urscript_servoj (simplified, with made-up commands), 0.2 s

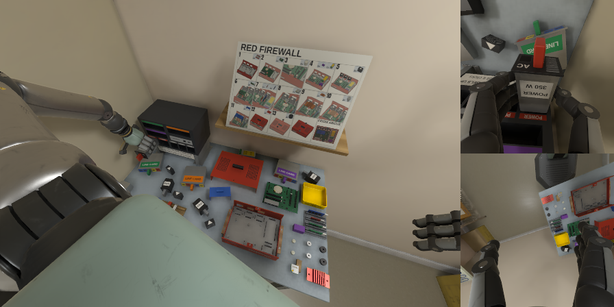R joints 153 53 -126 131 -81 37 70, 384 -270 1329, 0 0 -100, 0 100 0, 126, tips 0 -75 145, 23 74 147, 0 74 147, -23 74 147. L joints -4 102 -46 81 -24 16 16, 359 738 1007, 28 6 -96, -29 96 -2, 49, tips 0 31 144, 23 -35 147, 0 -35 147, -23 -36 147. Torso joints 930. Base. Camera 118 46 1653, 53 36 -77, 56 -83 0
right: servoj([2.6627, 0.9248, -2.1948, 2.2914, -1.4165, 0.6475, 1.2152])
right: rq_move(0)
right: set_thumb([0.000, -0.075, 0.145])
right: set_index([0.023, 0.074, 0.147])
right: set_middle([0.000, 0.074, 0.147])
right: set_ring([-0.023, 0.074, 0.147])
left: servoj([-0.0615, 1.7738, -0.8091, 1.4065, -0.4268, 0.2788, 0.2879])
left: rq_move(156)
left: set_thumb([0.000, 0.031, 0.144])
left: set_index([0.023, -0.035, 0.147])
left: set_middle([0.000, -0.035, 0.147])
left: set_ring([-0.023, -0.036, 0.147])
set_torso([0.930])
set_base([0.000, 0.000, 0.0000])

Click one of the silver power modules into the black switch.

right: servoj([2.6633, 0.9266, -2.1953, 2.2924, -1.4172, 0.6471, 1.2145])
left: servoj([-0.0777, 1.7288, -0.7110, 1.3548, -0.5142, 0.2740, 0.2367])
left: rq_move(186)
left: set_thumb([0.000, 0.000, 0.132])
left: set_index([0.023, -0.016, 0.143])
left: set_middle([0.000, -0.018, 0.143])
left: set_ring([-0.023, -0.018, 0.143])
set_base([0.000, 0.000, -0.0002])
